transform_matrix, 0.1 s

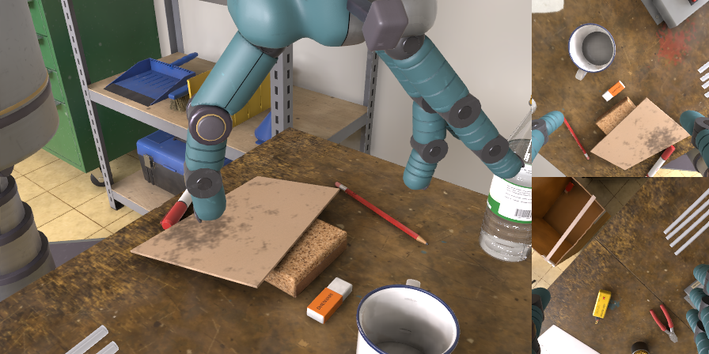R 752 30 252, 0 0 -100, 0 100 0, 202, tips 0 -119 232, 37 116 235, 0 116 235, -37 116 235. L 480 574 175, 0 0 -100, 11 -99 0, 172, tips 0 104 233, 37 -162 209, 0 -97 235, -37 -162 209. Camera 872 496 436, -84 6 -54, 9 100 -3
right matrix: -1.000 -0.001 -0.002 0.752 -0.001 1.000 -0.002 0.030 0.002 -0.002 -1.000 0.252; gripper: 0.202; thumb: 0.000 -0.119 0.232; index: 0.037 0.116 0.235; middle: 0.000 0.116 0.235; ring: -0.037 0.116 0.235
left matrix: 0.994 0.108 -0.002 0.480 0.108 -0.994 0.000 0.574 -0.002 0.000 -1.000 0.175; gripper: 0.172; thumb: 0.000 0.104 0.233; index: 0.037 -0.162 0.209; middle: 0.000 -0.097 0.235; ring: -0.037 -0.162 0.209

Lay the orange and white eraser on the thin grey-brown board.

right matrix: -1.000 0.000 -0.001 0.752 0.000 1.000 -0.001 0.030 0.001 -0.001 -1.000 0.252
left matrix: 0.982 0.187 0.000 0.479 0.187 -0.982 0.002 0.576 0.000 -0.002 -1.000 0.166; gripper: 0.157; thumb: 0.000 0.097 0.232; index: 0.037 -0.164 0.207; middle: 0.000 -0.086 0.234; ring: -0.037 -0.164 0.207
